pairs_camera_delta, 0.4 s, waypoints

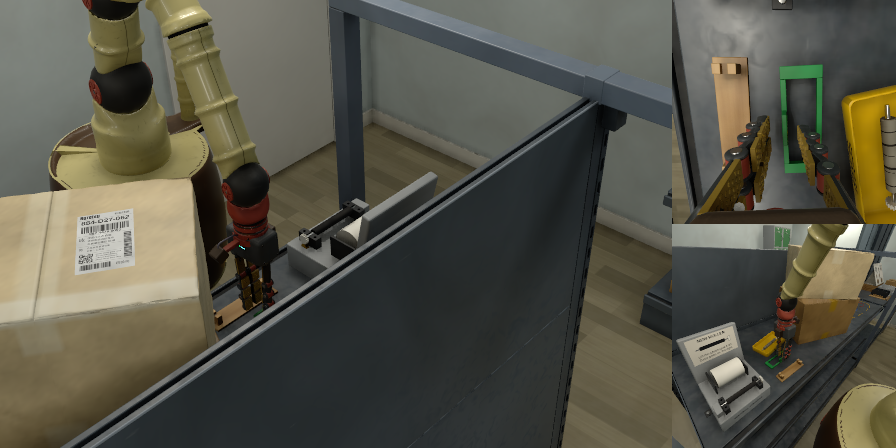R -149 150 1790, 4 80 60, 74 38 -55, 31. Camera 1236, -5 -80 -59

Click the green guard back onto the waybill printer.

position x=+2 y=+19 z=+13 rotation rx=+0.0 ry=+0.0 rz=+0.0 grip=-30
